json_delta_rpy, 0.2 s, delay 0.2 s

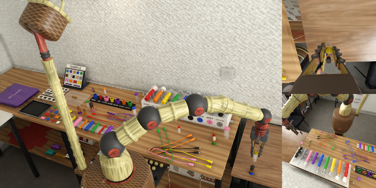R 545 -617 53, -1 1 -100, 2 -100 -1, 21. Base. Camera -702 -671 1319, 70 44 -57, 46 -88 -11

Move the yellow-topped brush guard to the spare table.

{"arm": {"position": {"x": 0.2, "y": -0.5, "z": -7.7}, "grip": 0.13}}
